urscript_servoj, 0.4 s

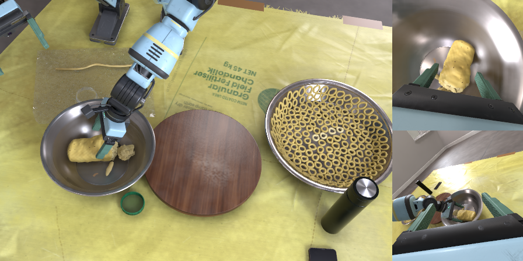R joints 19 21 -3 116 77 -36 128, 466 -180 329, 66 66 -36, 61 -75 -27, 110. L joints 60 -7 -32 45 24 -36 126, 506 -17 63, 23 -41 -88, -93 -36 -7, 87. Torso joints 16. Camera 1102 250 1124, -54 0 -84, -13 99 8
servoj([0.3291, 0.3698, -0.0541, 2.0217, 1.3521, -0.6319, 2.2390]) # right
rq_move(0) # right
servoj([1.0476, -0.1167, -0.5540, 0.7778, 0.4154, -0.6286, 2.2001]) # left
rq_move(54) # left
set_torso([0.016])

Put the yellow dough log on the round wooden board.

servoj([1.1903, -0.2086, -0.5303, 0.3897, 0.5867, -0.4326, 1.9978]) # left
